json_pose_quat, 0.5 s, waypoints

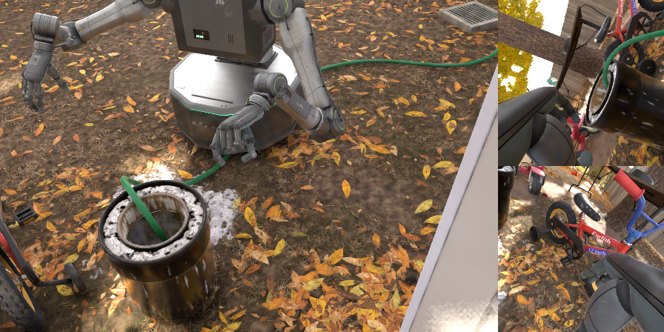R 567 -452 397, 0 0 -100, 100 0 0, 114, tips 18 -13 147, 25 124 148, 5 125 149, -15 125 145, -33 123 122. L 680 328 414, 61 22 -76, -70 60 -39, 34, tips 19 -21 133, 18 -93 140, 7 -52 88, -12 -48 78, -25 -47 70. Camera 1436 763 1205, -65 -34 -68, -40 91 -7
{"right": {"position": [0.567, -0.452, 0.397], "rotation": [0.001, -0.707, -0.707, 0.000], "gripper": 0.114, "thumb": [0.018, -0.013, 0.147], "index": [0.025, 0.124, 0.148], "middle": [0.005, 0.125, 0.149], "ring": [-0.015, 0.125, 0.145], "little": [-0.033, 0.123, 0.122]}, "left": {"position": [0.680, 0.328, 0.414], "rotation": [0.343, -0.445, 0.826, -0.051], "gripper": 0.034, "thumb": [0.019, -0.021, 0.133], "index": [0.018, -0.093, 0.140], "middle": [0.007, -0.052, 0.088], "ring": [-0.012, -0.048, 0.078], "little": [-0.025, -0.047, 0.070]}}

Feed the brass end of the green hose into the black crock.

{"right": {"rotation": [0.000, -0.707, -0.707, 0.001]}, "left": {"position": [0.653, 0.468, 0.294], "rotation": [0.286, -0.610, 0.739, -0.020], "gripper": 0.023, "thumb": [0.020, -0.028, 0.128], "index": [0.020, -0.083, 0.129]}}
